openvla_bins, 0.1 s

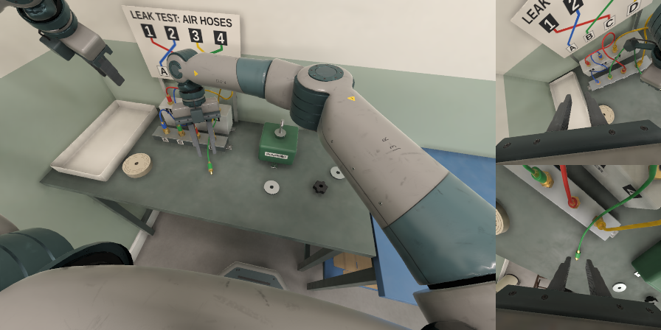R -139 -48 639, 7 78 62, 97 -21 15, 37. L -365 -240 505, -14 10 98, 84 53 7, 34. Camera 1396, 0 -58 -82

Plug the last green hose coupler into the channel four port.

128 131 130 129 128 128 74 128 128 128 128 128 128 67
